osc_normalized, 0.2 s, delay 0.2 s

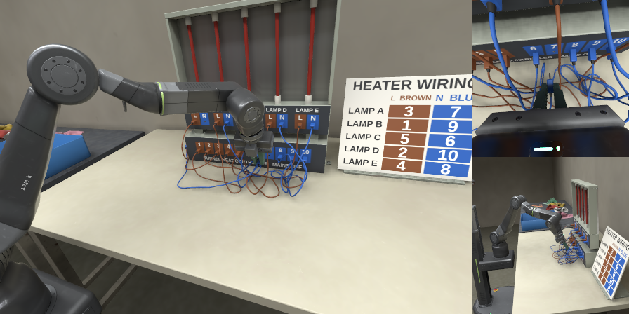R 606 -452 78, 44 1 -90, 0 -100 0, 12. Base. Camera -26 -640 430, 82 35 -45, 35 -93 -9

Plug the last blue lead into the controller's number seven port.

[0.111, -0.012, -0.006, 0.000, 0.000, 0.000, 1.00, 0.000, 0.000, 0.000]
